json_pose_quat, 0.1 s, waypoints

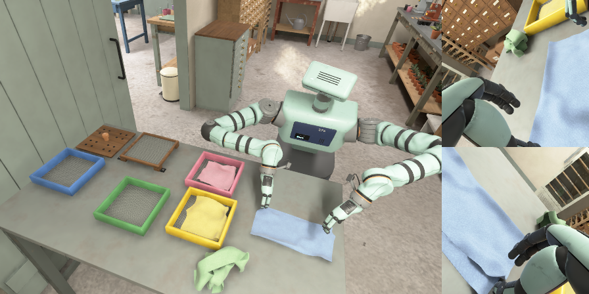R 538 -130 57, 1 0 -100, 100 10 1, 33, tips 13 16 105, 17 62 105, 3 62 105. L 611 107 122, 0 0 -100, -74 67 0, 52, tips 13 -7 104, 18 -71 105, 3 -72 105. Base. Camera 1223 -118 858, -74 -23 -63, -32 94 4
{"right": {"position": [0.538, -0.130, 0.057], "rotation": [0.001, 0.671, 0.741, 0.004], "gripper": 0.033, "thumb": [0.013, 0.016, 0.105], "index": [0.017, 0.062, 0.105], "middle": [0.003, 0.062, 0.105]}, "left": {"position": [0.611, 0.107, 0.122], "rotation": [0.001, 0.406, -0.914, 0.001], "gripper": 0.052, "thumb": [0.013, -0.007, 0.104], "index": [0.018, -0.071, 0.105], "middle": [0.003, -0.072, 0.105]}, "base": [0.000, 0.000, 0.000]}

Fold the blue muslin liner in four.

{"right": {"position": [0.537, -0.131, 0.055], "rotation": [0.000, 0.680, 0.734, 0.003], "gripper": 0.034, "middle": [0.003, 0.063, 0.105]}, "left": {"index": [0.018, -0.072, 0.105], "middle": [0.003, -0.071, 0.105]}}
